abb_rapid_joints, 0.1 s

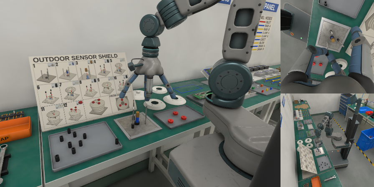R joints 13 -57 -6 130 0 56 61, 415 146 142, 0 1 -100, 95 -30 0, 6, tips 0 -13 156, 100 0 155, 0 12 157, -107 0 152. Torso joints 538. Base. Camera -136 396 411, 85 -34 -40, -35 -94 5
MoveAbsJ [13.4,-56.7,-5.8,130.0,-0.4,55.5,61.2], vmax, fine, tool0;
g_MoveTo 5.8;
Set_thumb [0.0,-12.6,156.4];
Set_index [99.7,0.0,154.8];
Set_middle [0.0,12.2,156.8];
Set_ring [-106.7,0.0,151.6];
Set_torso [538.2];
Set_base [0.0,0.0,0.0];

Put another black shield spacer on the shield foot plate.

MoveAbsJ [13.5,-56.7,-4.8,131.4,-0.1,53.1,61.0], vmax, fine, tool0;
g_MoveTo 0.0;
Set_thumb [0.0,-4.1,152.0];
Set_index [97.4,0.0,155.9];
Set_middle [0.0,-1.6,149.8];
Set_ring [-104.7,0.0,152.6];
